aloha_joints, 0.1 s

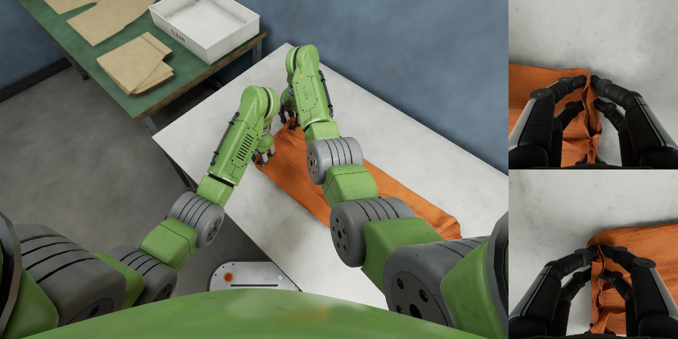R joints -7 35 23 39 138 120 -83, 643 -135 31, -1 -1 -100, -65 -76 1, 0, tips 18 -1 146, 18 15 147, -18 14 146, -18 -3 147. L joints -27 6 40 62 128 138 24, 497 -15 32, -1 -1 -100, 65 76 -2, 0, tips 18 1 147, 18 -15 146, -18 -12 147, -18 6 147. Torso joints 695. Base. Head 0 63. Camera 99 0 721, 45 0 -89, 0 -100 0
[-0.467, 0.102, 0.704, 1.084, 2.234, 2.416, 0.410, 0.00, 0.018, 0.001, 0.147, 0.018, -0.015, 0.146, -0.018, -0.012, 0.147, -0.018, 0.006, 0.147, -0.117, 0.610, 0.399, 0.683, 2.416, 2.095, -1.457, 0.00, 0.018, -0.001, 0.146, 0.018, 0.015, 0.147, -0.018, 0.014, 0.146, -0.018, -0.003, 0.147, 0.695, 0.000, 0.000, 0.000, -0.001, 1.101]

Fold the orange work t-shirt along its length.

[-0.508, 0.072, 0.780, 1.086, 2.141, 2.492, 0.382, 0.00, 0.018, -0.031, 0.123, 0.018, 0.030, 0.115, -0.018, 0.033, 0.114, -0.018, -0.037, 0.111, -0.094, 0.516, 0.507, 0.754, 2.386, 2.186, -1.530, 0.00, 0.018, 0.031, 0.123, 0.018, -0.030, 0.115, -0.018, -0.030, 0.115, -0.018, 0.041, 0.109, 0.695, 0.000, 0.000, 0.000, -0.001, 1.100]
